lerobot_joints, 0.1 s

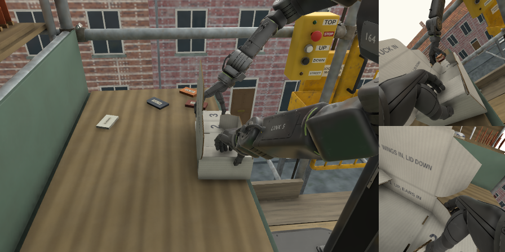R joints 21 70 -61 108 27 -24 76, 438 -280 75, 2 37 -93, 100 -7 -1, 77, tips 12 -3 103, 18 88 104, 3 84 105, -11 83 102, -24 83 88. L joints 80 24 -127 97 38 -3 36, 423 -36 94, 4 -21 -98, -17 96 -21, 38, tips 12 -14 105, 18 -63 105, 4 -65 105, -10 -61 102, -23 -62 92. Torso joints 840. Base. Camera 605 507 559, -10 -83 -56, -99 11 1
{"right_j1.pos": 21.3, "right_j2.pos": 70.5, "right_j3.pos": -61.4, "right_j4.pos": 107.9, "right_j5.pos": 26.6, "right_j6.pos": -24.3, "right_j7.pos": 75.6, "right_grip.pos": 95, "right_thumb_x.pos": 11.7, "right_thumb_y.pos": -3.4, "right_thumb_z.pos": 103.3, "right_index_x.pos": 17.6, "right_index_y.pos": 87.9, "right_index_z.pos": 104.4, "right_middle_x.pos": 3.4, "right_middle_y.pos": 84.2, "right_middle_z.pos": 105.4, "right_ring_x.pos": -10.6, "right_ring_y.pos": 83.2, "right_ring_z.pos": 101.9, "right_little_x.pos": -23.8, "right_little_y.pos": 83.4, "right_little_z.pos": 88.2, "left_j1.pos": 80.3, "left_j2.pos": 24.2, "left_j3.pos": -126.7, "left_j4.pos": 97.3, "left_j5.pos": 38.4, "left_j6.pos": -3.1, "left_j7.pos": 35.5, "left_grip.pos": 47, "left_thumb_x.pos": 12.5, "left_thumb_y.pos": -13.5, "left_thumb_z.pos": 104.5, "left_index_x.pos": 17.6, "left_index_y.pos": -62.9, "left_index_z.pos": 105.0, "left_middle_x.pos": 3.6, "left_middle_y.pos": -65.0, "left_middle_z.pos": 104.9, "left_ring_x.pos": -10.1, "left_ring_y.pos": -61.1, "left_ring_z.pos": 102.3, "left_little_x.pos": -23.2, "left_little_y.pos": -62.0, "left_little_z.pos": 92.0, "t1.pos": 840.5, "forward.pos": 0.0, "left.pos": 0.0, "turn_left.pos": 0.0}

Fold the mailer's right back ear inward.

{"right_j1.pos": 21.4, "right_j2.pos": 70.4, "right_j3.pos": -61.5, "right_j4.pos": 107.8, "right_j5.pos": 26.7, "right_j6.pos": -24.3, "right_j7.pos": 75.4, "right_grip.pos": 75, "right_thumb_x.pos": 12.1, "right_thumb_y.pos": 8.6, "right_thumb_z.pos": 105.9, "right_index_x.pos": 17.6, "right_index_y.pos": 77.2, "right_index_z.pos": 105.9, "right_middle_x.pos": 3.4, "right_middle_y.pos": 76.3, "right_middle_z.pos": 105.2, "right_ring_x.pos": -10.6, "right_ring_y.pos": 79.4, "right_ring_z.pos": 101.9, "right_little_x.pos": -23.3, "right_little_y.pos": 80.4, "right_little_z.pos": 89.7, "left_j1.pos": 80.3, "left_j2.pos": 24.2, "left_j3.pos": -126.7, "left_j4.pos": 97.3, "left_j5.pos": 38.4, "left_j6.pos": -3.0, "left_j7.pos": 35.5, "left_grip.pos": 46, "left_thumb_x.pos": 12.6, "left_thumb_y.pos": -15.0, "left_thumb_z.pos": 104.5, "left_index_x.pos": 17.5, "left_index_y.pos": -63.6, "left_index_z.pos": 105.2, "left_middle_x.pos": 3.6, "left_middle_y.pos": -66.0, "left_middle_z.pos": 104.9, "left_ring_x.pos": -10.1, "left_ring_y.pos": -60.8, "left_ring_z.pos": 102.3, "left_little_x.pos": -23.1, "left_little_y.pos": -61.9, "left_little_z.pos": 92.0, "t1.pos": 840.5, "forward.pos": 0.1, "left.pos": 0.1, "turn_left.pos": 0.0}
